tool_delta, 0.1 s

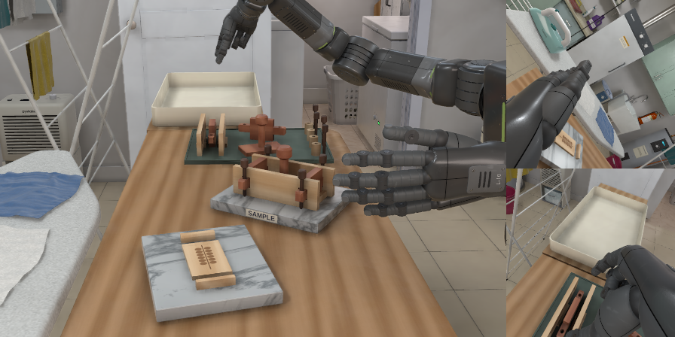R -83 258 1484, -41 91 -4, -9 0 100, 54, tips 15 -1 124, 15 94 126, 6 43 75, -10 40 66, -21 39 60. L 170 222 699, -58 -6 81, 81 -14 57, 28, tips 55 -104 74, 26 -141 101, 5 -153 102, -17 -145 97, -40 -123 85. Base. Camera 506, 0 35 94, 100 0 0

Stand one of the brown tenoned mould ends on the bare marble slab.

R489525550496493505500t500501501i500500500m500500500r500500500l500500500 L500500500500500500501i500497496m500500500r500500500l500500501 B500500500
